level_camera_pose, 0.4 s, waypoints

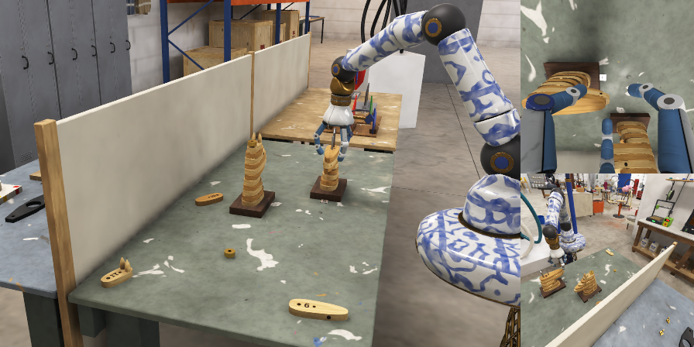R 240 451 1421, -3 100 1, -72 -1 -69, 68, tips 0 -42 146, 37 21 147, -36 21 147. Base. Camera 627, 1 35 94, 100 -3 0
R560613605497600501428499431068t500500500i500500500m500500500 B500500500

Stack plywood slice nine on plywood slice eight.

R553618565471596496445480419069
